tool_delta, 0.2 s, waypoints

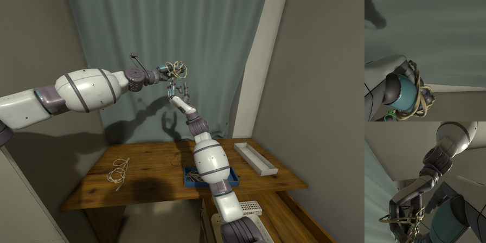R -16 59 651, 4 -82 57, -84 -33 -42, 32, tips 21 22 153, 21 95 154, 9 54 93. L -8 -21 703, 93 -35 8, -4 -32 -95, 0, tips 16 -57 152, 30 -57 153, 5 -65 156. Base. Head 0 23. Camera 771, 0 39 92, 100 0 0

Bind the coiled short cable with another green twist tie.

R500505509500500500500t500500500i500501499m500500500 L500500500500500500501t507488496i499505498m501508496 B500500500
